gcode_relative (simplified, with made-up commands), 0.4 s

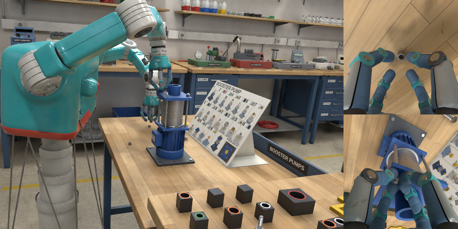R 414 -2 269, 14 -7 -99, 99 -3 15, 5, tips 0 -15 123, 6 0 120, 0 4 119, -12 0 124. L 372 324 44, 0 0 -100, 23 -97 0, 28, tips 0 20 123, 21 0 123, 0 -21 123, -21 0 123. Base. Camera 387 -1174 498, 6 96 -27, 100 -4 7

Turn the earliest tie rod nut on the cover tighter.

T1 G91 G1 X0.0 Y-0.3 Z0.2 A2.3 B-0.7 C-14.8 S0.0
T1 M100 (index) -6.7 6.0 -8.2
T1 M100 (middle) 0.0 -1.0 -1.0
T1 M100 (ring) -0.1 -1.5 0.1
T2 G91 G1 X0.0 Y0.0 Z0.0 A0.0 B0.0 C0.0 S27.4
